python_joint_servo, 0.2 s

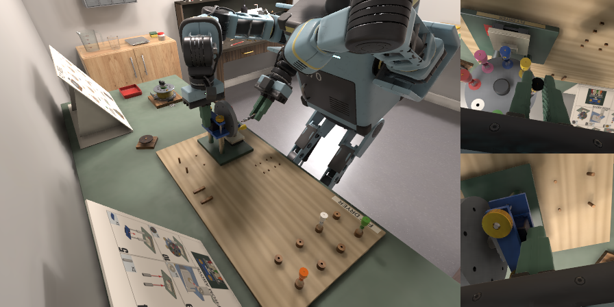R joints 130 10 -98 68 -78 89 -33, 587 -37 135, 1 0 -100, 100 1 1, 0. L joints 146 7 -111 129 64 -84 124, 433 11 129, 68 3 -73, 1 100 5, 14. Torso joints 382. Base. Camera 856 522 522, -41 -65 -64, -83 55 -3
right.servo_j([2.268, 0.176, -1.705, 1.194, -1.360, 1.545, -0.578])
right.gripper.move(0.000)
left.servo_j([2.546, 0.129, -1.935, 2.248, 1.116, -1.470, 2.158])
left.gripper.move(0.014)
torso.move(0.382)
base.move(0.000, 0.000, 0.000)

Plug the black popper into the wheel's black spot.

right.servo_j([2.269, 0.178, -1.705, 1.198, -1.359, 1.546, -0.576])
left.servo_j([2.526, 0.122, -1.949, 2.248, 1.057, -1.475, 2.217])
left.gripper.move(0.000)
